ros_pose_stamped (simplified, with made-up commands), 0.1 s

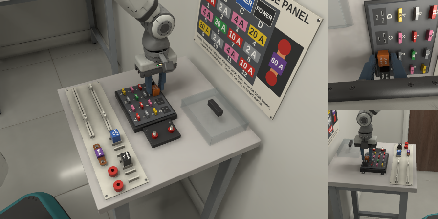R 606 -151 46, 0 0 -100, -95 33 0, 30. Camera 153 -598 626, 51 46 -73, 70 -71 5
pose: {position: {x: 0.6059, y: -0.1514, z: 0.0462}, orientation: {x: -0.581, y: 0.814, z: -0.001, w: 0.001}}
gripper: {position: 0.0298}

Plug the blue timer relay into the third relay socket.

pose: {position: {x: 0.6024, y: -0.1530, z: 0.0639}, orientation: {x: -0.581, y: 0.814, z: -0.001, w: 0.001}}
